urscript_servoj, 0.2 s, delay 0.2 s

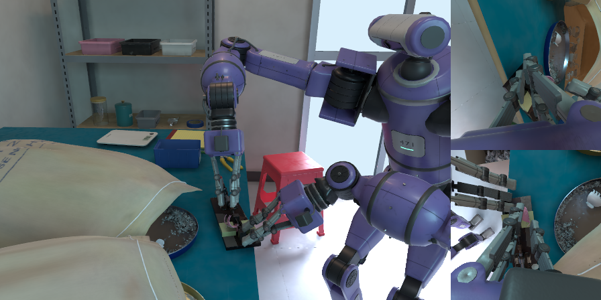R joints 119 100 -87 120 103 -56 6, 569 -231 104, 21 31 -93, 63 -77 -11, 19. L joints 94 48 -69 123 -154 59 149, 572 -147 39, 54 -59 -60, 42 -43 80, 6. Torso joints 273. Camera 1102 302 528, -65 -66 -37, -72 70 1
servoj([2.0777, 1.7526, -1.5125, 2.0861, 1.7926, -0.9860, 0.0975]) # right
rq_move(216) # right
servoj([1.6362, 0.8332, -1.2081, 2.1459, -2.6953, 1.0306, 2.6035]) # left
rq_move(242) # left
set_torso([0.273])

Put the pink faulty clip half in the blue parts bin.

servoj([2.1116, 1.7426, -1.5437, 2.1093, 1.7348, -1.0032, -0.1160]) # right
servoj([1.6455, 0.8162, -1.2330, 2.1183, -2.6723, 1.0533, 2.5868]) # left
rq_move(241) # left
set_torso([0.271])
